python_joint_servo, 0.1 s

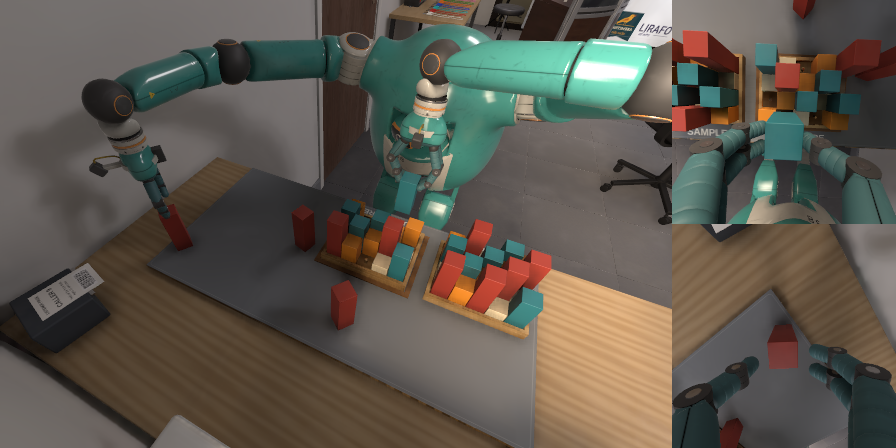R joints 105 68 -70 50 -88 95 -53, 634 -432 919, 0 0 -100, -51 -86 0, 54, tips 0 -36 145, 12 35 147, -12 35 146. L joints 137 53 -81 131 -74 82 20, 342 44 974, 16 2 -99, 6 -100 -1, 32, tips 0 25 145, 12 -25 147, -12 -25 146. Torso joints 395. Base. Camera 900 151 1406, -61 -31 -73, -48 88 2
right.servo_j([1.835, 1.185, -1.214, 0.878, -1.527, 1.654, -0.924])
right.gripper.move(0.054)
right.move_thumb(0.000, -0.036, 0.145)
right.move_index(0.012, 0.035, 0.147)
right.move_middle(-0.012, 0.035, 0.146)
left.servo_j([2.398, 0.927, -1.420, 2.291, -1.290, 1.440, 0.345])
left.gripper.move(0.032)
left.move_thumb(0.000, 0.025, 0.145)
left.move_index(0.012, -0.025, 0.147)
left.move_middle(-0.012, -0.025, 0.146)
torso.move(0.395)
base.move(0.000, 0.000, 0.000)

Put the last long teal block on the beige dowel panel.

right.servo_j([1.835, 1.184, -1.214, 0.877, -1.527, 1.654, -0.925])
right.gripper.move(0.055)
right.move_thumb(0.000, -0.037, 0.145)
right.move_index(0.012, 0.036, 0.147)
right.move_middle(-0.012, 0.036, 0.146)
left.servo_j([2.388, 0.923, -1.427, 2.296, -1.305, 1.434, 0.352])
left.gripper.move(0.018)
left.move_thumb(0.000, 0.008, 0.139)
left.move_index(0.012, -0.011, 0.143)
left.move_middle(-0.012, -0.011, 0.143)
